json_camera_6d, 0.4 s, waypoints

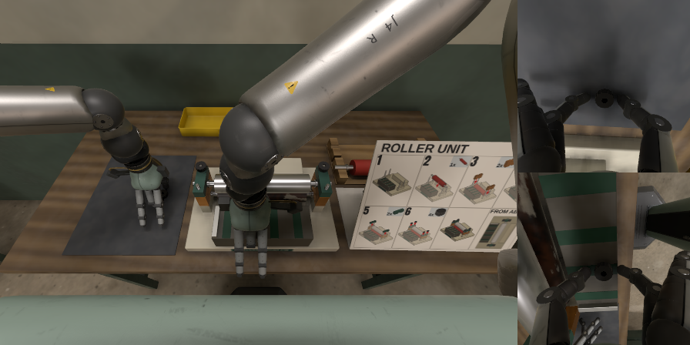R -15 126 492, 0 57 82, 0 82 -57, 38, tips 0 -29 145, 23 101 131, 0 27 146, -23 98 133. L -292 64 645, -1 57 82, 0 -82 57, 40, tips 0 30 145, 23 -103 129, 0 -28 147, -23 -98 134. Base. Head 0 55. Camera 558, 0 -57 -82
{"right": {"position": [-0.015, 0.126, 0.492], "rotation": [1.000, -0.003, -0.003, 0.000, 0.822, -0.570], "gripper": 0.038, "thumb": [0.000, -0.029, 0.145], "index": [0.023, 0.101, 0.131], "middle": [0.000, 0.027, 0.146], "ring": [-0.023, 0.098, 0.133]}, "left": {"position": [-0.292, 0.064, 0.645], "rotation": [-1.000, -0.004, -0.005, 0.000, -0.820, 0.573], "gripper": 0.040, "thumb": [0.000, 0.030, 0.145], "index": [0.023, -0.103, 0.129], "middle": [0.000, -0.028, 0.147], "ring": [-0.023, -0.098, 0.134]}, "base": [0.000, 0.000, 0.000], "head": [0.000, 0.959]}

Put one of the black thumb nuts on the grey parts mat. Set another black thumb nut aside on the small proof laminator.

{"right": {"position": [-0.015, 0.113, 0.477], "rotation": [1.000, 0.011, -0.014, -0.017, 0.820, -0.572], "gripper": 0.036, "thumb": [0.000, -0.028, 0.145], "index": [0.023, 0.103, 0.129], "middle": [0.000, 0.025, 0.146], "ring": [-0.023, 0.102, 0.129]}, "left": {"position": [-0.292, 0.053, 0.630], "rotation": [-1.000, -0.004, -0.005, 0.001, -0.819, 0.573], "gripper": 0.040, "thumb": [0.000, 0.029, 0.145], "index": [0.023, -0.103, 0.129], "middle": [0.000, -0.028, 0.147], "ring": [-0.023, -0.102, 0.129]}, "base": [0.000, 0.000, 0.000], "head": [0.000, 0.959]}
